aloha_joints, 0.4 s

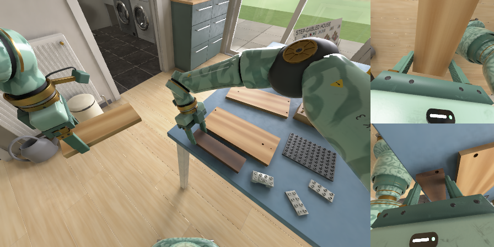R joints 112 -5 -129 66 -90 101 158, 501 -53 36, -27 -33 -91, 76 -65 1, 59. L joints 106 68 -81 130 140 -122 53, 400 279 181, 1 0 -100, -79 -62 -1, 85. Torso joints 233. Base. Head 0 50. Camera 190 0 481, 64 0 -77, 0 -100 0
[1.848, 1.185, -1.410, 2.272, 2.447, -2.122, 0.924, 0.77, 1.951, -0.084, -2.246, 1.154, -1.567, 1.768, 2.756, 0.54, 0.233, 0.000, 0.000, 0.000, -0.001, 0.874]

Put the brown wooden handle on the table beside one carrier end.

[1.847, 1.185, -1.409, 2.271, 2.445, -2.119, 0.921, 0.68, 1.900, -0.094, -2.249, 1.111, -1.588, 1.757, 2.756, 0.45, 0.233, 0.000, 0.000, 0.000, -0.002, 0.874]
